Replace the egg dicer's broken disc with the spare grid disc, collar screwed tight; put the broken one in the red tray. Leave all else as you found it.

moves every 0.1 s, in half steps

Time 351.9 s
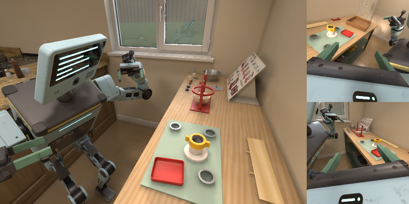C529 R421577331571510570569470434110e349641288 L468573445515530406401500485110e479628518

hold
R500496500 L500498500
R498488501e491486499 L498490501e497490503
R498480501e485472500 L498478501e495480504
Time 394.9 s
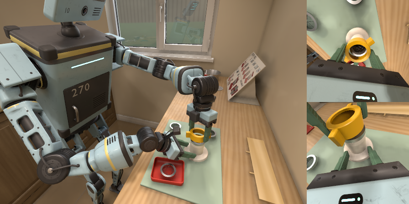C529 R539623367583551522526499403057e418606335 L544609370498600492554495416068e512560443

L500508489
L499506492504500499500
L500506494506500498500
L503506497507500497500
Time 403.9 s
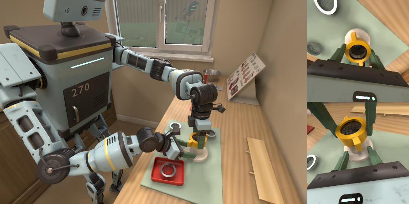C529 R539623367584550522526499403057e418606335 L544614368500600499491499400069e509559437

L502504499506618500500
L502504499506616500500
L503506501506616500500
L503506501506616498500
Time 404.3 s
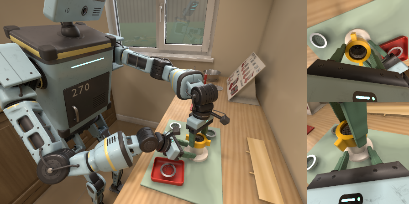C529 R539623367584550522526499403057e418606335 L544614368499600498417498445069e509557437

L502506499506616498500
L504506499505616496500
L504506499503618497500
L502506499503616497500
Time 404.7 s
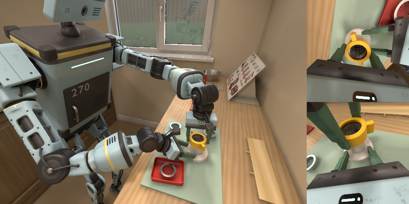C529 R539623367584550522526499403057e418606335 L544614368499600499402499519068e509556437

L502506499503614497500
L502506499503614497500
L502506499502612499500e500506500
L502506499502612499500
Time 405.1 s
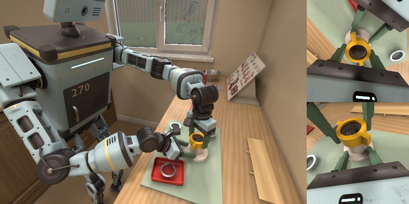C529 R539623367584550522526499403057e418606335 L544615368500600500461500592068e509556436

L502504499502612499500
L500506500502610499510
L500504500502578499509
L500504500503532501500
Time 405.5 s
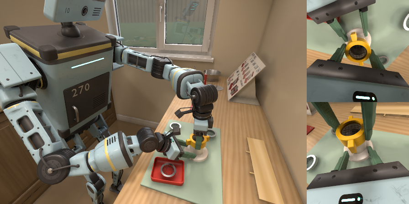C529 R539623367584550522526500403057e418606335 L544615368500600499526501597068e509556437

hold
hold
hold
L504502499502498499533
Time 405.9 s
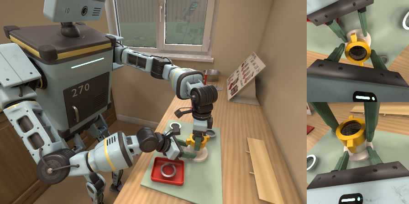C529 R539623367584550522526499403057e418606335 L544615368500600500526500596077e509556437

L504502499500464500500
L504502499497416499500
L503504501497390499500
L502504499498384501500
